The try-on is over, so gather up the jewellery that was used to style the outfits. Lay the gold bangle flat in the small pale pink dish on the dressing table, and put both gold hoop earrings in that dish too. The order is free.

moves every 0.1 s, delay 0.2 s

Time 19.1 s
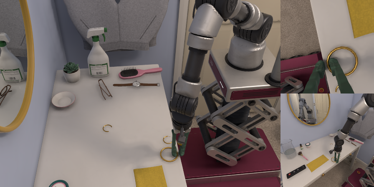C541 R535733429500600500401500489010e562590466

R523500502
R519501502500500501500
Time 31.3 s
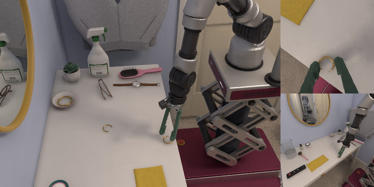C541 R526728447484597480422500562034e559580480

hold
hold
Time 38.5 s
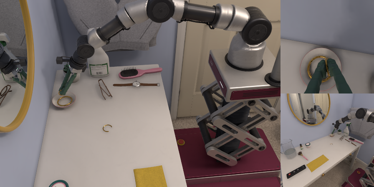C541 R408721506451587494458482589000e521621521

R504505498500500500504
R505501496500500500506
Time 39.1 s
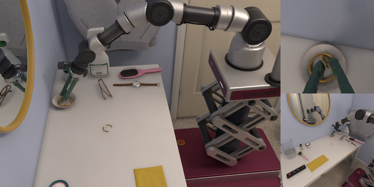C541 R409726504451587494458482589012e521623520

R505499494
R503498497500500500503
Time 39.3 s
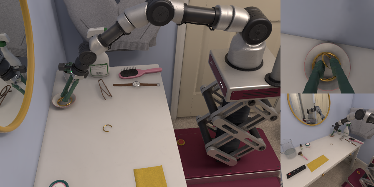C541 R410727502451587494458482589012e521622518

hold
R503499500
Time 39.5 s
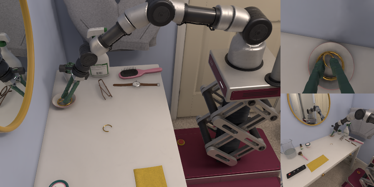C541 R411727500451587494458482589012e521622517

hold
hold
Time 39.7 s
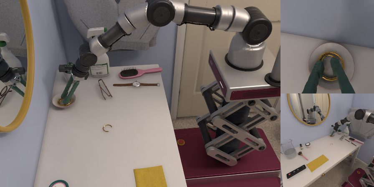C541 R411727500451587494458482589015e521622517

hold
R506489498500501499506
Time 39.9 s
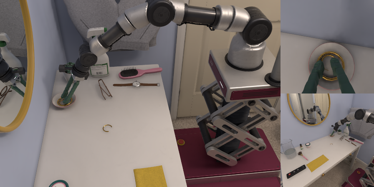C541 R411727500451587494458482589015e521622517

R511480494499503498513
R521478485498505497500
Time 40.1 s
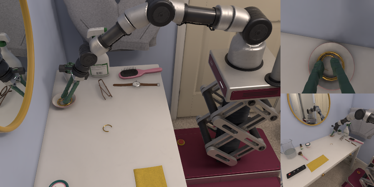C541 R411727500451587494458482589015e521622517

R532483477498506495506
R539489472498506495500
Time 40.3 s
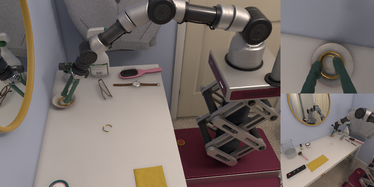C541 R413723499452588495460484590028e523618516

R541495471498505495500
R541498471498505495500
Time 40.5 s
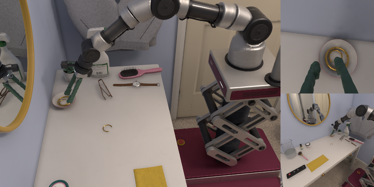C541 R419719494455589495463487592034e525611512

R541499471498506494500
R541499470499506494500
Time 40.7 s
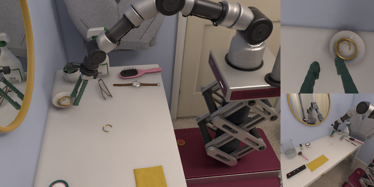C541 R428718488457590495467489594034e529605507

R541500471499505495500
R540502471498505495500
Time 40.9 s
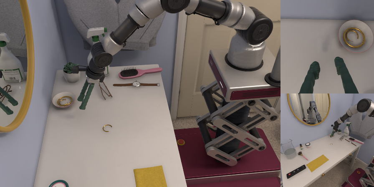C541 R436718482461592496471492595034e533600502

R539504473498506495500
R537512474498506494500
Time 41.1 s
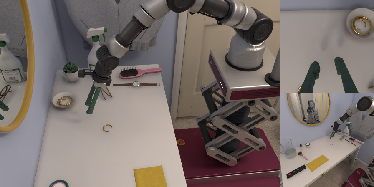C541 R445718476464593496474494596034e536597496

R531518478498505494500
R519520488498505495500
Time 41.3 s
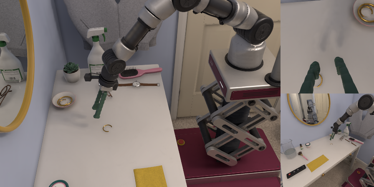C541 R453719470467594496478496598034e540595492

R508516495499504496500
R503509499499502498500
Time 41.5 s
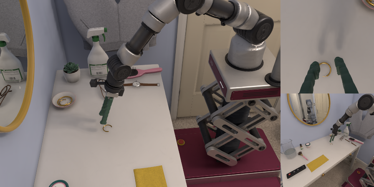C541 R460723465471596496482498598034e541595488

hold
hold
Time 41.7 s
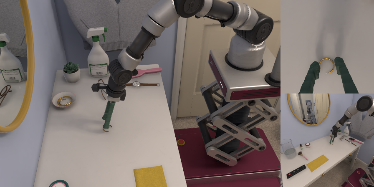C541 R462727464474596496485500599034e540598487

R502498500500500500500
R502500500
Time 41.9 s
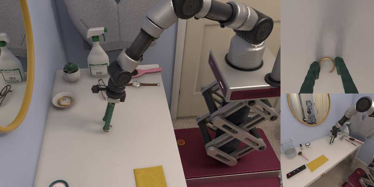C541 R462728463474597496486500599034e540599487

R502506501
R501511503
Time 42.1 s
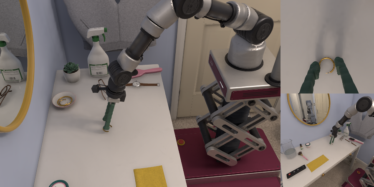C541 R462728463474597496486501599034e540598487

R501511502
R502507500
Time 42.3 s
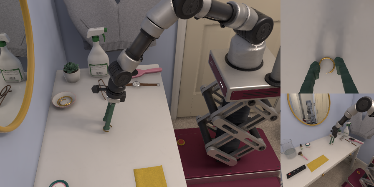C541 R462729464474597496486500599034e539599487

R502503498
R502503497
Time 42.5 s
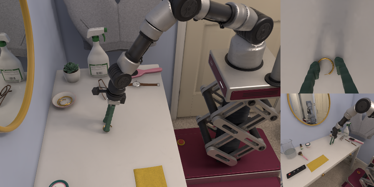C541 R462732464474597496486500599034e538601487

R503503496
R503503496501500500493
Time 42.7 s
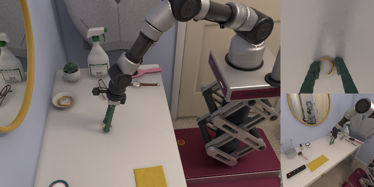C541 R462732464474596496486501599034e538601487

R503503496
R503504497501500500489
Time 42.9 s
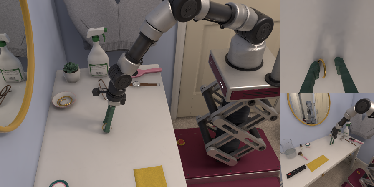C541 R462732463474596495486501599034e538601487

R503504498
R502503499501500499489
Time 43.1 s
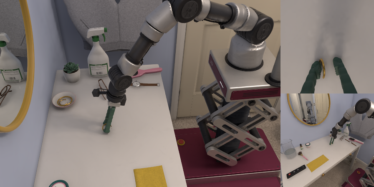C541 R462732462474596496486501599027e539602486

R502502498
R502500500501500500497
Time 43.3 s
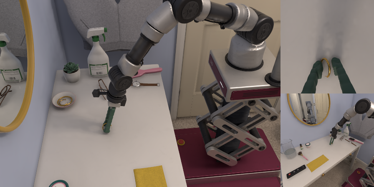C541 R462732461474596496486501599020e539602485

hold
hold
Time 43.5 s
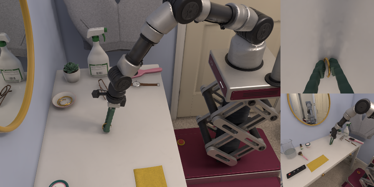C541 R462732461475597496486501599009e539602485

R502500500500500500495
hold
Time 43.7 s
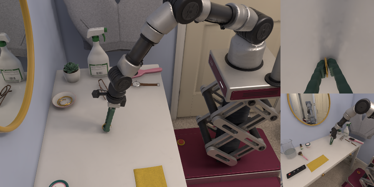C541 R462732461474597496486500599003e539602484

R502497500
R502491501
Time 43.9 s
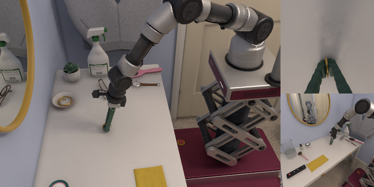C541 R462732460474597496486500599000e539602484

R502483500
R502477500
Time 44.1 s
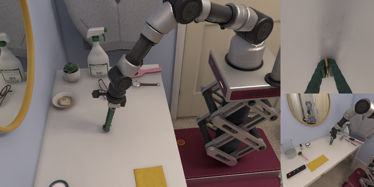C541 R462732461475597496486500599000e539602485

R501479500
hold
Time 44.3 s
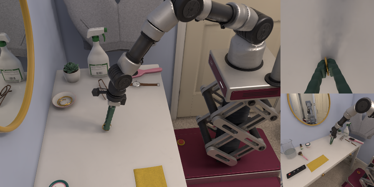C541 R463729461474597496486500599000e540599485

R501497500
hold
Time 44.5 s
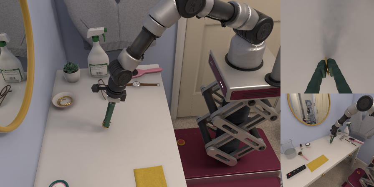C541 R463724461474597496486500599000e542596486

hold
R499489503500500502500
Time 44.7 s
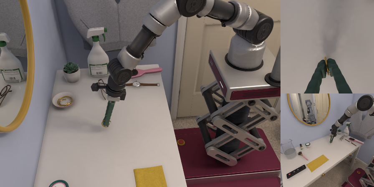C541 R462723461475597496486500599000e542596486

R494479507500500503500
R482476517500500504500
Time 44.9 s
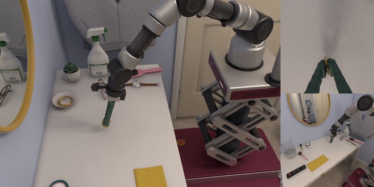C541 R463723461475597496486500599000e542596486

R471481528500500504500
R463489534499500505500
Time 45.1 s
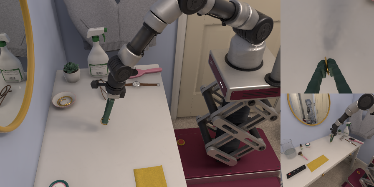C541 R461719462472596496486500599000e543593487

R462495536499500505500
R462498536499500505500
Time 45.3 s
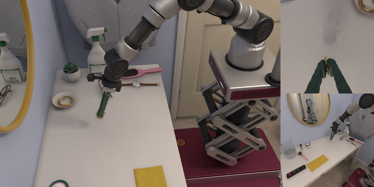C541 R454715467470595496486500599000e541593491

R462499535500500505500
R462499536500500506500
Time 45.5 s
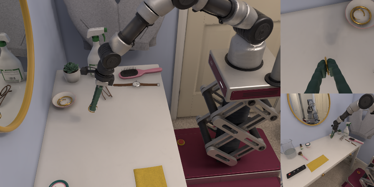C541 R446714475466594495486500599000e538595497

R463498535499500506500
R463499535499500506500
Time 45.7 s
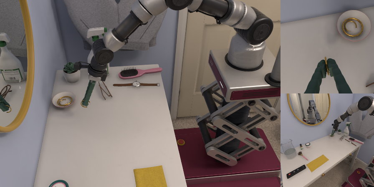C541 R437714483464593495486500599000e534598502

R463500535500500506500
R466505534500500505500
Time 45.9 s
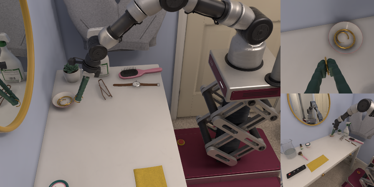C541 R428714490460592495486500599000e530602508

R471509530499500505500
R481512520499500505500
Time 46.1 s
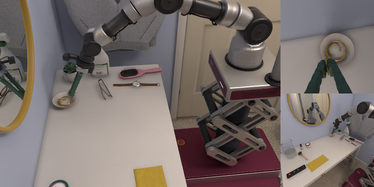C541 R419714498457590495486499599000e527608513

R492512509500500505500
R500507501
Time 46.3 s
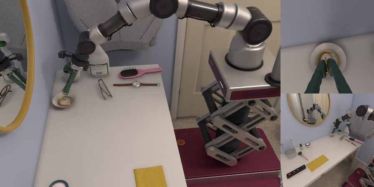C541 R412717504454589494486500599000e523615518

hold
R502499501
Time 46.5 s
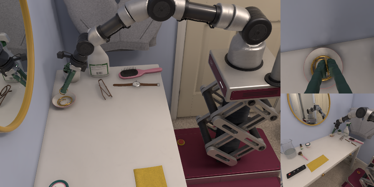C541 R409720507451587494486500599000e522618520

hold
hold
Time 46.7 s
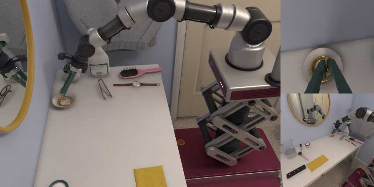C541 R409720507451587494486499599000e522618519

R503505500
R502511500
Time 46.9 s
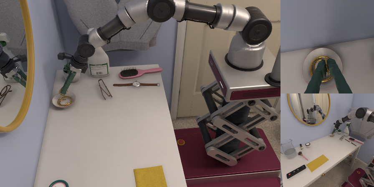C541 R409720507451587494486499599000e522619519

R502512499
R503509499500500500510
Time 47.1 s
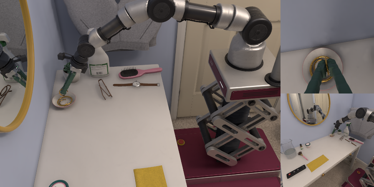C541 R409721507451587494486499599000e522619519

R503505498500500501504
R503502496500500501505
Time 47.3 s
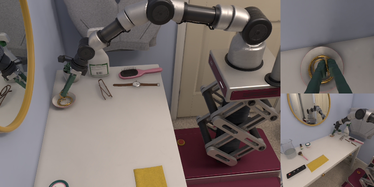C541 R409724507451587494486499599000e521622519

R504502493
R505502489
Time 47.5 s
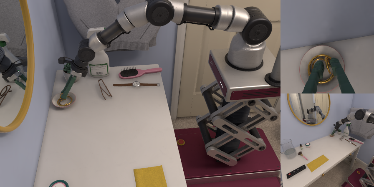C541 R409726506450587494486499599011e521623519

R505502487
R504502488
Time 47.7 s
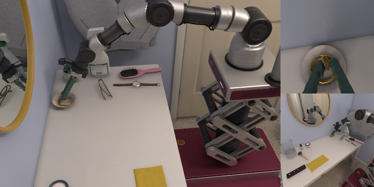C541 R409726505450587494486499599012e521623518

R503501493
R503500497500500500503
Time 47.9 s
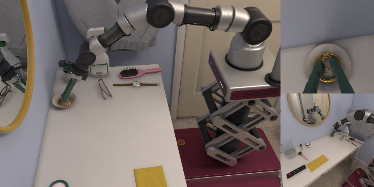C541 R410727502450587494486499599012e521623516

hold
hold
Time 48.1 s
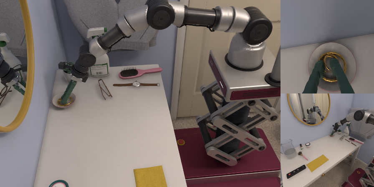C541 R410728500450587494486499599012e521624515

hold
hold
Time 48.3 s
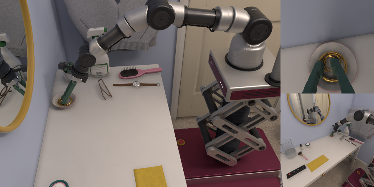C541 R410728500450587494486499599015e521624514

hold
R503498500
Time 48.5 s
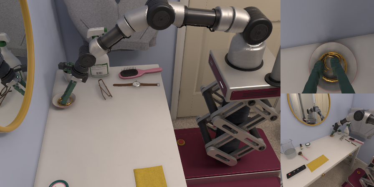C541 R410728500450587494486499599015e521624514

hold
R503498501
R503498501
hold
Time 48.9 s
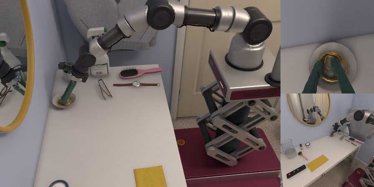C541 R410728500450587494486499599015e521624514

hold
R503489500
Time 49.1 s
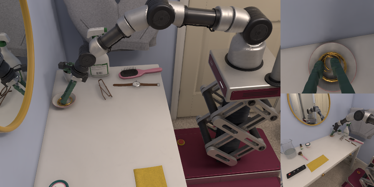C541 R410728500450587494487499599015e521624515

R504478500500500500525
R509465501
R513457501500500500540
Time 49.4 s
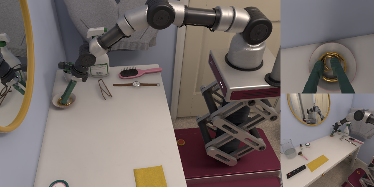C541 R410726500450587494487499599015e522623515

R518456502500500500540
R524459503500500500538
